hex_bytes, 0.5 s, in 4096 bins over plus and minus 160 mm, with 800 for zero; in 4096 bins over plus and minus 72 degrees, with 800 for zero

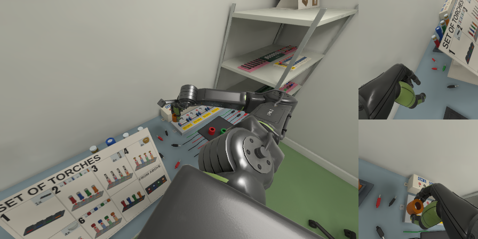R -14 471 506, -1 100 -1, -32 1 95, 30, tips 15 24 124, 24 70 126, 6 67 125, -10 42 59, -21 41 53. L -559 391 26, 0 100 0, -2 0 -100, 13, tips 15 -27 124, 15 -66 125, 7 -44 74, -10 -40 66, -21 -39 60. Base. Head -59 44. Camera 623, 0 70 72, 100 0 0

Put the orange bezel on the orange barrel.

E4E8076FE8017FC5C8D8F7FA7CB80E8038057F68007FE8037F48017F67FE8097E7800800800800800800DEB800800800800800800800800800800800800800800800800800800800800
